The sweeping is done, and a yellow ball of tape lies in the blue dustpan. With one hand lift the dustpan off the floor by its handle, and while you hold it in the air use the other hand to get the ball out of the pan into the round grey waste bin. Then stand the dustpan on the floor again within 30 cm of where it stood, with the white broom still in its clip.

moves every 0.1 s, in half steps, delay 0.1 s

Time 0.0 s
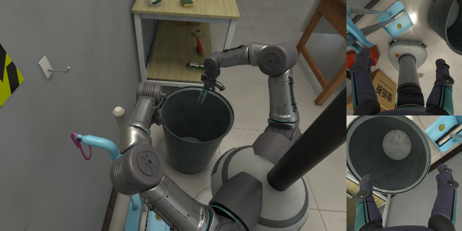C550 R544652409500600500433500426083t500450596i508549597m492549597e580582376 L490640353500600500567500574083t500550596i508451597m492451597e487596298

hold
L504498495504502502500t500496500i500504500m500504500
L510496487507504503500t500493500i500507500m500507500
L515494476513506506500t500490500i500510500m500510500
L517494466520510509500t500489500i500511500m500511500
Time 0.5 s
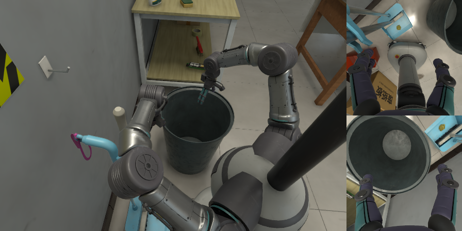C550 R544652409500600500433500426083t500450596i508549597m492549597e580582376 L491639351498600504569498572078t500545596i508456597m492456597e487595295

L513494460524512511500t500490500i500511500m500511500
L510494457524512511500t500492500i500511500m500511500
L504494456524512511500t500494500i500509500m500509500
L500496456524512511500t500495500i500504500m500504500
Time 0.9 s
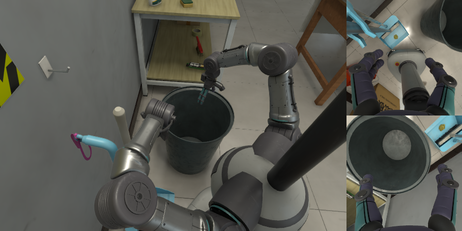C550 R544652409500600500433500426083t500450596i508549597m492549597e580582376 L494638343491597522575492565054t500534596i508468597m492468597e484592281

L495498456524510511500t500495500i500504500m500504500
L493498457524510511500t500501500i500504500m500504500
L485500460522510510500t500487499i500515498m500515498
L479502462522510510500t500501500i500501500m500501500
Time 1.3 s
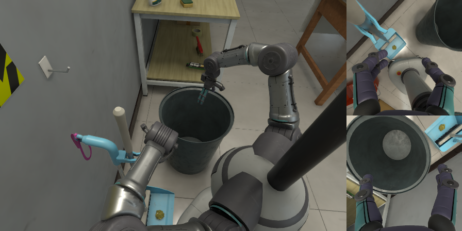C550 R544652409500600500433500426083t500450596i508549597m492549597e580582376 L492637334486590540581487557046t500531597i508473597m492473597e482595265

L473504466524510511500t500498500i500498500m500498500
L466506472524508511500t500501499i500495500m500495500
L458508477522506510500t500500499i500496500m500496500
L453510483524504511500
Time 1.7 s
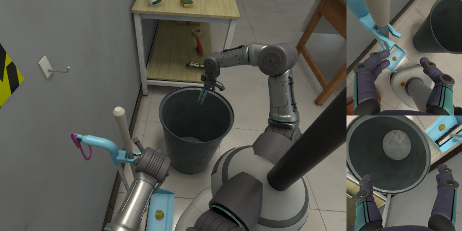C550 R544652409500600500433500426083t500450596i508549597m492549597e580582376 L486638327483580557586484548041t500527596i508475597m492475597e481606250

L449512486524504511500t500501500
L449514486524502511500
L454518486526500511500
L456520485527500514500
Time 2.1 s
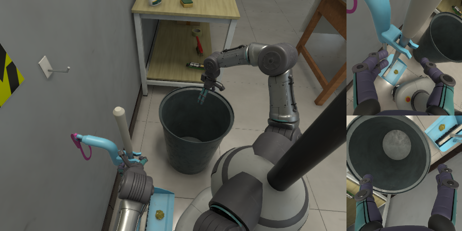C550 R544652409500600500433500426083t500450596i508549597m492549597e580582376 L474641324478567571588483543043t500528596i508473597m492473597e482620240

L461522485526500516500
L467522485524500515500
L473524486524500515500
L477526488526500516500
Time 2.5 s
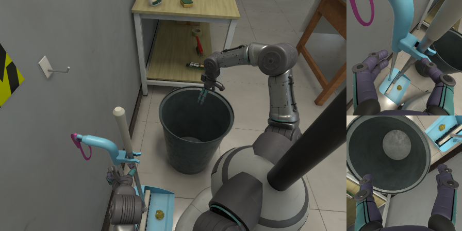C550 R544652409500600500433500426083t500450596i508549597m492549597e580582376 L466646321472549582590485540043t500528596i508473597m492473597e487632232

L481526489524502515500
L484524493523504517500
L486524496521508516500
L487524501520510513500
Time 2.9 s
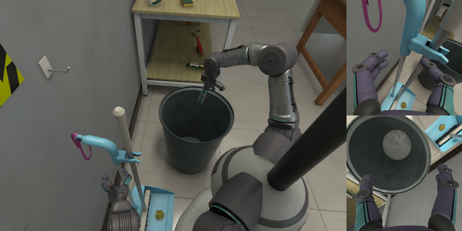C550 R544652409500600500433500426083t500450596i508549597m492549597e580582376 L462651319469529590593490535043t500528596i508473597m492473597e493640228

L485520500519510513500
L488514503516512509500
L490512507512512507500
L491512509512516507500
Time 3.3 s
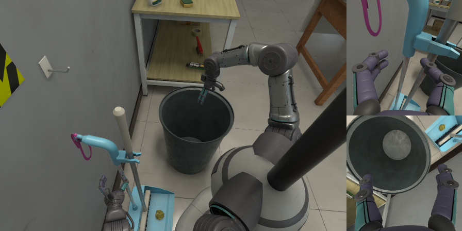C550 R544652409500600500433500426083t500450596i508549597m492549597e580582376 L459655320475515596596494527043t500528596i508473597m492473597e492636228

L493516512513524506500
L494518515513530506500
L495516517510534507500
L494512515508530506500
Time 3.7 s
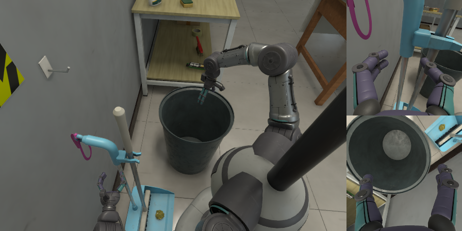C550 R544652409500600500433500426083t500450596i508549597m492549597e580582376 L458659322493505600600497507043t500528596i508473597m492473597e485633234

L493506512507522503500
L494502508505514502500
L498500504504508502500
L500500500
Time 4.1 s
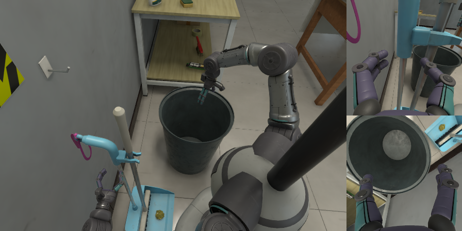C550 R544652409500600500433500426083t500450596i508549597m492549597e580582376 L457660325508500600600500492043t500528596i508473597m492473597e480632241

hold
hold
L501498518499498502500e498506510
L504498537
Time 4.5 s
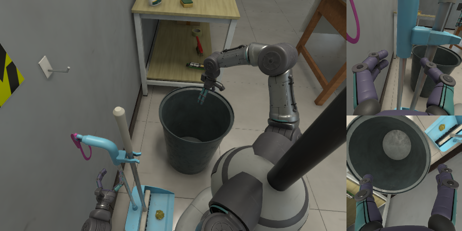C550 R544652409500600500433500426083t500450596i508549597m492549597e580582376 L457660325509500600600500491043t500528596i508473597m492473597e479632242

L506500546
L504500550t500498500i500502500m500502500
L503500552t500495500i500505500m500505500
L502500549t500491500i500509500m500509500
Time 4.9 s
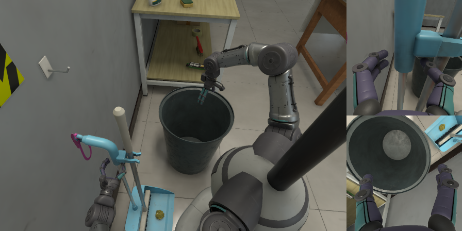C550 R544652409500600500433500426083t500450596i508549597m492549597e580582376 L458660336508500600600500492042t500527596i508474597m492474597e476633248

L504498541t500489500i500511500m500511500
L503498532t500495500i500503500m500503500
L502498525t500486496i500511497m500511497
L502500521t500499500i500502500m500502500
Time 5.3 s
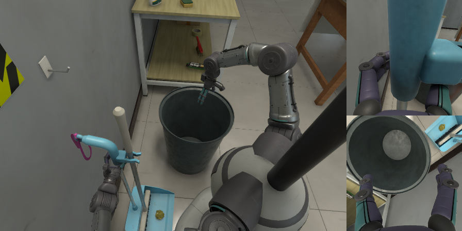C550 R544652409500600500433500426083t500450596i508549597m492549597e580582376 L458660344508500600600500492024t500518596i508482597m492482597e473634255

Lt500497500i500504500m500504500
Lt500491497i500508498m500508498
Lt500501501i500500501m500500501
Lt500499501i500502501m500502501
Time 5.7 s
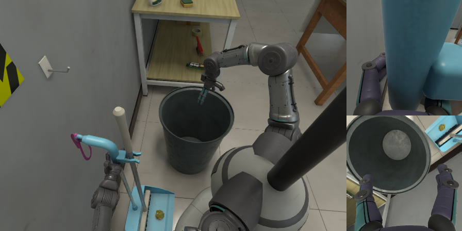C550 R544652409500600500433500426083t500450596i508549597m492549597e580582376 L458660346508500600600501492010t500510594i508489596m492489596e473635257

Lt500500502i500502501m500502501
Li500504500m500504500
Lt500496500i500505500m500505500
Lt500495500i500505500m500505500
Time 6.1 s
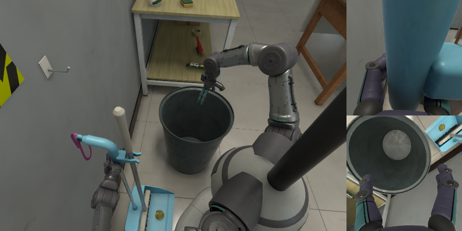C550 R544652409500600500433500426083t500450596i508549597m492549597e580582376 L458660346508500600600501492007t500510596i508491597m492491597e473635257

Li500505500m500505500
Lt500496500i500505500m500505500
Lt500496500
Lt500490495i500508496m500508496
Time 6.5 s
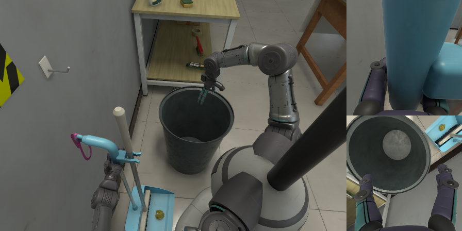C550 R544652409500600500433500426083t500450596i508549597m492549597e580582376 L458660346508500600600501492000t500505596i508496597m492496597e473635257

Lt500481487i500516491m500516491
Lt500474476i500522483m500522483
Lt500481484i500517489m500517489
Lt500488490i500511493m500510493
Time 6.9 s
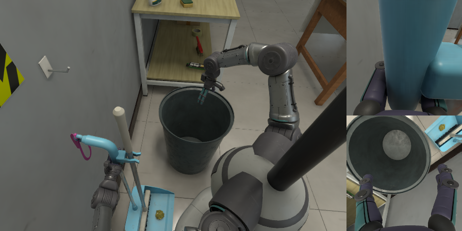C550 R544652409500600500433500426083t500450596i508549597m492549597e580582376 L458660346508500600600501492000t500492588i508507591m492507591e473635257

R498502495 L500498500499500497500t500489491i500508495m500508496
R495508487501496503500 L500494500499500493500m500508495
R488516477502492505500 L501486503499502493500t500487491i500513492m500512493
R481524468501490507500 L504476506500508496500t500487492i500514492m500515491
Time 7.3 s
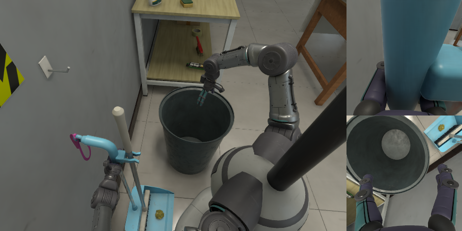C550 R543653407499600500434499425083t500450596i508549597m492549597e580582376 L458660346508501600600497492000t500491587i508508591m492507591e473634257

R476534456503488508500 L509468510501512498500i500514491m500515490
R470542445504484511500 L513458510498516499500t500486490i500514490m500516489
R468544440505482513500 L517450510498520499500t500485488m500516488
R468544440505482513500 L520444513500520500500
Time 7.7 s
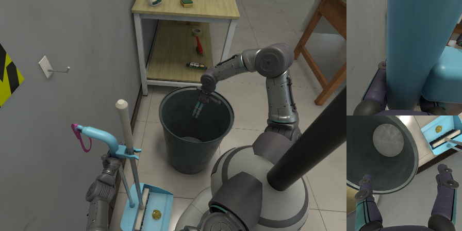C550 R537661397492600503443497418083t500450596i508549597m492549597e577582374 L460652348518500598598497482000t500492589i508508592m492507592e472631259

R466546439504482511500 L518438514498520499500
R466546439504482511500 L515428515497520501500
R467546442503484512500t500503500i500497500m500497500 L514420517500516500500
R467544442503482512500t500505500i500495500m500495500 L514414517500512500500
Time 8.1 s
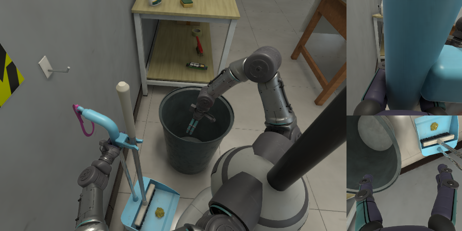C550 R529672384482598504455496411083t500450596i508549597m492549597e568583371 L464638351533500594594498467000t500491589i508508592m492508592e472623262

R466544439505482513500 L512410516498508499500
R468546440505482513500t500504501i500498501m500498501 L510404517498504499500
R467548442503482512500t500515502i500489502m500489502 L509402519
R467548442503482512500t500501500i500499500m500499500 L507400518
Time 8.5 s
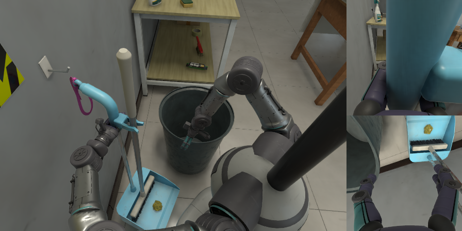C550 R522682370472596504468495405078t500456597i508544597m492544597e556588364 L467618355538500593593498462000t500491589i508508591m492508592e473613265

R468550444505482513500t500508501i500493501m500493501 L503398517497496497500
R469552447506482511500t500494498i500504498m500504498e451548458 L503398517497494497500
R471554448503482512500e460554482 L504400515499492497500
R472558450503482512500e467562505 L504402511499492497500
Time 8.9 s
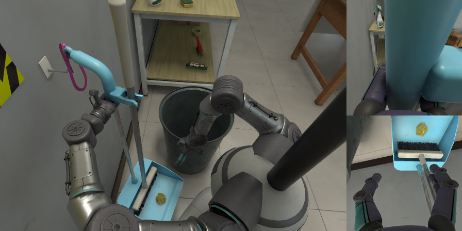C550 R514694358463593503482496402068t500461597i508540598m492540598e543598355 L467596359535500594594496465000t500491589i508508591m492508592e477602269

R476564455506484511500t500497499e471570520 L503408508498490499500
R478568460506484511500e475580522 L501416507498490499500
R483566469504484511500e483580523 L502424505499490497500
R488560477502484510500e491574525 L500434504499490497500
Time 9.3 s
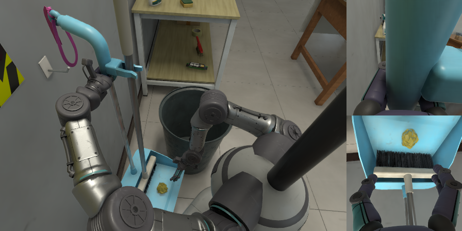C550 R509708348455589501494498400075t500456596i508543597m492543597e537613357 L468577361528500596596496472000t500491589i508508591m492508592e483592274

R492548488503488508500e497562521 L501446503498492499500t500486489i500514489m500516488
R498534495502492505500e502548521 L504458502498494499500
R501520498501494503500 L504472500
R502508501 L503486499498498499500
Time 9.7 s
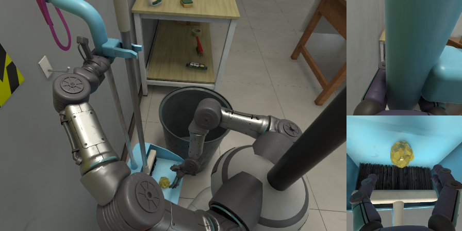C550 R508718346451587498503500400075t500456596i508543597m492543597e536627362 L468566362523500597597496477000t500491589i508509591m492508592e488587278

R500502500
hold
hold
hold
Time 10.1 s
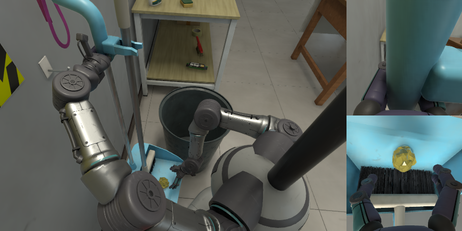C550 R508718346450587498503500400075t500456596i508543597m492543597e536628363 L468566362523500597597496478000t500491589i508509591m492508592e488586278

R493510501e502514505
R487522501t500503500i500498500m500498500e504530511
R478534501t500507500i500494500m500494500e506544511 Lt500486490i500513491m500516487
R471542500t500506500e508554508
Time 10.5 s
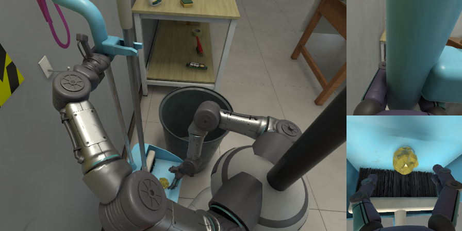C550 R505722346451587498503500400073t500458596i508542597m492542597e536631364 L468566362523500597597496477000t500492589i508509591m492508591e489587279

R474542499i500494500m500494500e509552504
R480536500i500495500m500495500e506544496 L501498498
R487526501t500501500e503530493 Lt500485489i500514490m500515489
R491518500t500502500e500518489
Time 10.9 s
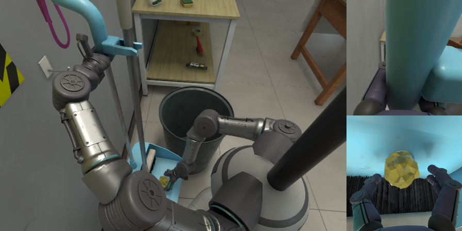C550 R500731346451587498503500400062t500463596i508535597m492535597e538642364 L468566362523500597597496477000t500492590i508508591m492508591e489587279

R494508499t500503500
Ri500496500m500496500
Rt500499500i500499500m500499500
Rt500502500i500498500m500498500
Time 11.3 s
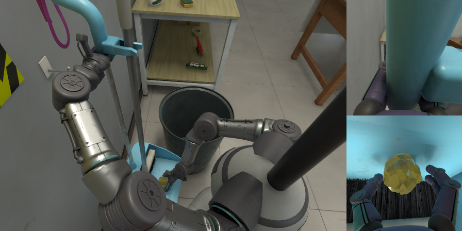C550 R499732346451587498503500400056t500465596i508533597m492533597e538645363 L468566362523500597597496477000t500491590i508508592m492508591e489587278

Rt500504500i500496500m500496500
Rt500505500i500494500m500494500
Rt500504500
Rt500503500i500495500m500495500
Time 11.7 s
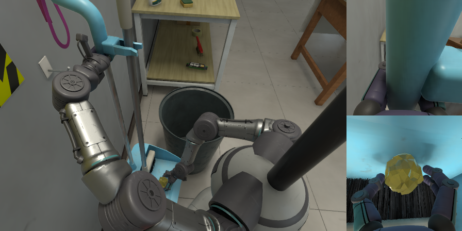C550 R499732346451587498503500400049t500468596i508529597m492529597e538645363 L468566362523500597597496477000t500492590i508508592m492508591e489587278

Rt500498500i500495500m500499500
Ri500495500
Ri500495500
Ri500495500
